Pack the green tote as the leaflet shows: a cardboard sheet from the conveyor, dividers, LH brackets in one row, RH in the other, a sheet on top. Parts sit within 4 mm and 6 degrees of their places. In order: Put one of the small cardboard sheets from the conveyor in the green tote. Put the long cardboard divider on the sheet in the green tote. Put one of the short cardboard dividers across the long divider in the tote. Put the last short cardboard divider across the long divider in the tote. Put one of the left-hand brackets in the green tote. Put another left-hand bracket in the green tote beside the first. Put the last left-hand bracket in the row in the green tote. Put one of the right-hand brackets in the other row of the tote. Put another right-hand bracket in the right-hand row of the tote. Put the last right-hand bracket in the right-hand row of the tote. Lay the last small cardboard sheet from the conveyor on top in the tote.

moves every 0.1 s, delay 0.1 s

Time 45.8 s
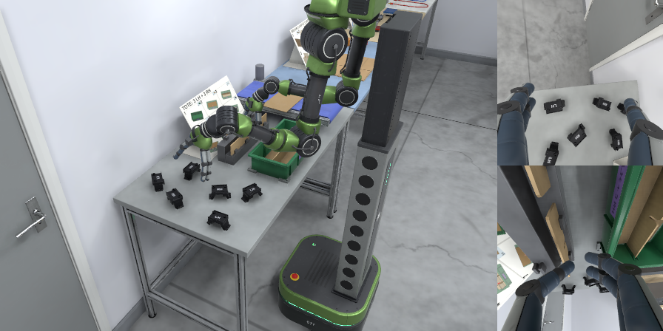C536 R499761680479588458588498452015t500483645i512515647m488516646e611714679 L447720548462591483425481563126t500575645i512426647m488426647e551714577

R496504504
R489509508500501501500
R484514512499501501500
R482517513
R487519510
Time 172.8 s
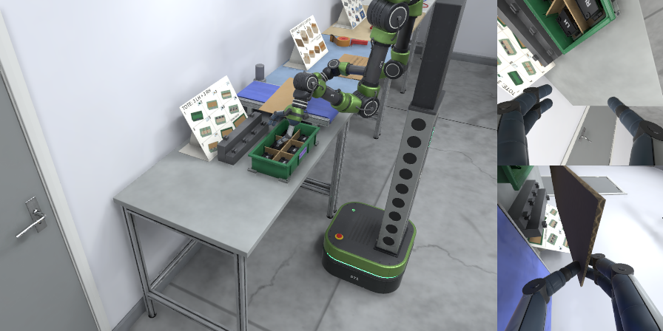C536 R568744776410485460515401503000t500494643i512508646m488509646e689714752 L527725613442580517528538412081t500550646i512451647m488451647e624714651

R494500425
R493501425501498501500
R493502425501498501500
R493503425501498501500
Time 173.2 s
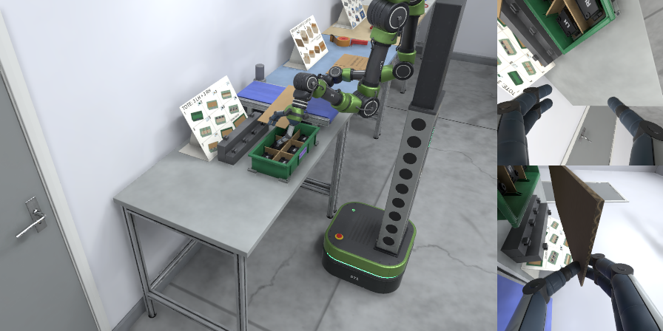C536 R565744750410485458516401501000t500494643i512507646m488509646e697714749 L527725613442580517528538412081t500550646i512451647m488451647e624714651

R494503425502498501500
R494503430
R495503437t500520489i500475486m500477487
R496503449501499501500
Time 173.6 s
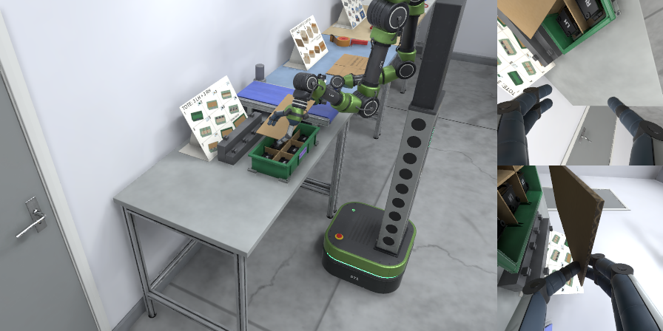C536 R562745725411485457517401500000t500494643i512507646m488509646e698714751 L527725613442580517528538412081t500550646i512451647m488451647e624714651

R497502463
R498501477
R500500488
R502500495500499500500
